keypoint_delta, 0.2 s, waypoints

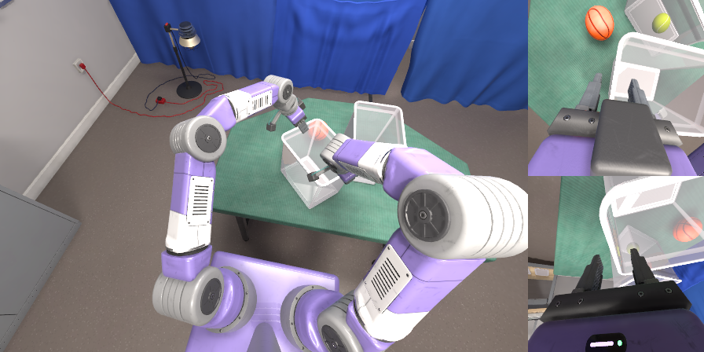R 261 641 376, 36 89 27, -51 -5 86, 51. L 135 640 587, 43 88 21, 51 -5 -86, 50. Camera 893, 0 87 49, 100 0 0

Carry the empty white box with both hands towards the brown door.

R493455480500500500500500500 L485456483500500500500500500
